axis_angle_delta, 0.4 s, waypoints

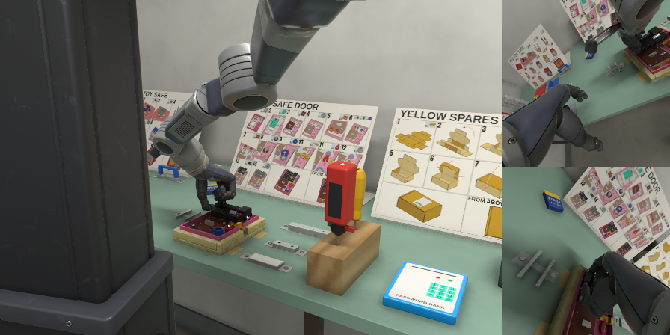R 557 99 35, -4 -14 -99, 91 -41 2, 0, tips 17 34 106, 19 54 108, 6 43 70, -10 41 62, -21 40 57. L 428 346 130, 0 0 -100, -98 17 0, 90, tips 15 6 124, 23 -99 125, 6 -99 125, -10 -40 66, -21 -39 59. Base. Camera -414 -250 428, 93 25 -27, 26 -97 -1

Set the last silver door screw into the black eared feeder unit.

right position: 0.0 0.0 -0.1; rotation: 0.36 -0.27 -0.89 0.7; gripper: 0.3; thumb: 0.0 -0.4 0.0; index: -0.1 0.3 0.0; middle: 0.0 0.0 0.0; ring: 0.0 0.0 0.1; little: 0.0 0.0 0.0
left position: 0.0 -0.1 0.0; rotation: 0.60 -0.80 0.07 0.1; thumb: 0.0 0.1 0.0; middle: 0.0 0.0 0.0; ring: 0.0 -0.1 -0.1; little: -0.1 0.0 0.0
base: 0.0 0.0 0.0
